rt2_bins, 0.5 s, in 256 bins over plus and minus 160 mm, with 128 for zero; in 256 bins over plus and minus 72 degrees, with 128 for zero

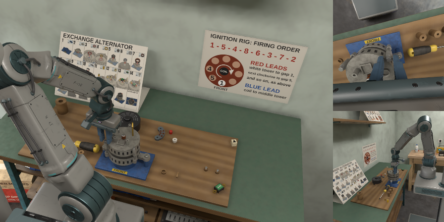R 375 84 164, 1 0 -100, 14 99 0, 19. Base. Camera -416 -314 1087, 73 17 -67, 26 -96 4

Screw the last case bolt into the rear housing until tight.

0 128 128 128 128 128 188 211 128 128 128
